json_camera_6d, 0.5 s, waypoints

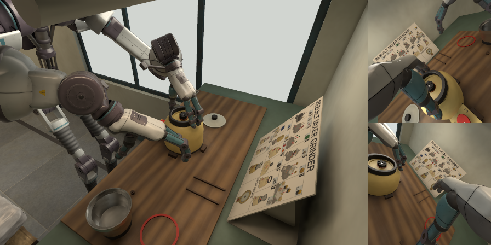R -90 95 578, 2 79 62, 100 -2 0, 119, tips 22 -33 140, 30 149 140, 6 150 141. L -4 -33 795, 2 78 62, -65 -46 60, 119, tips 22 14 152, 33 -131 153, 9 -130 154. Base. Camera 629, -2 -78 -62
{"right": {"position": [-0.090, 0.095, 0.578], "rotation": [-0.013, -0.618, 0.786, 1.000, -0.022, -0.001], "gripper": 0.119, "thumb": [0.022, -0.033, 0.140], "index": [0.030, 0.149, 0.140], "middle": [0.006, 0.150, 0.141]}, "left": {"position": [-0.004, -0.033, 0.795], "rotation": [-0.759, 0.419, -0.497, -0.650, -0.462, 0.603], "gripper": 0.119, "thumb": [0.022, 0.014, 0.152], "index": [0.033, -0.131, 0.153], "middle": [0.009, -0.130, 0.154]}, "base": [0.000, 0.000, 0.000]}

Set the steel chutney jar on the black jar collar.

{"right": {"position": [-0.113, 0.106, 0.564], "rotation": [0.015, -0.618, 0.786, 1.000, -0.004, -0.022], "gripper": 0.119, "thumb": [0.022, -0.033, 0.141], "index": [0.030, 0.148, 0.141], "middle": [0.006, 0.149, 0.141]}, "left": {"position": [-0.001, -0.057, 0.781], "rotation": [-0.759, 0.419, -0.497, -0.650, -0.463, 0.603], "gripper": 0.119, "thumb": [0.021, 0.014, 0.152], "index": [0.034, -0.130, 0.154], "middle": [0.009, -0.131, 0.154]}, "base": [0.000, 0.000, 0.000]}
